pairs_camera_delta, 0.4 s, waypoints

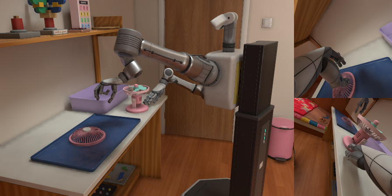R 81 42 1836, -2 96 27, -74 17 -65, 39, tips 30 105 101, 29 155 104, 5 166 110, -19 157 105. L -237 5 1406, -31 93 20, 94 27 20, 47, tips 13 -19 134, 26 -82 136, 7 -83 135, -11 -43 71. Base. Camera 594, -3 -95 -30

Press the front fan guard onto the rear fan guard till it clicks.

R: position x=+1 y=+6 z=+2 rotation rx=+1.5 ry=+0.7 rz=-2.3 grip=-15 thumb thumb_x=+0 thumb_y=-1 thumb_z=+1 middle middle_x=+0 middle_y=-11 middle_z=+11 ring ring_x=+1 ring_y=-1 ring_z=+0 | L: position x=-55 y=+71 z=-76 rotation rx=+7.5 ry=-16.5 rz=-21.9 thumb thumb_x=+0 thumb_y=+0 thumb_z=+0 middle middle_x=+0 middle_y=-1 middle_z=+0 ring ring_x=+0 ring_y=+0 ring_z=+0 | base forward=+0 left=+0 turn_left=+0.0
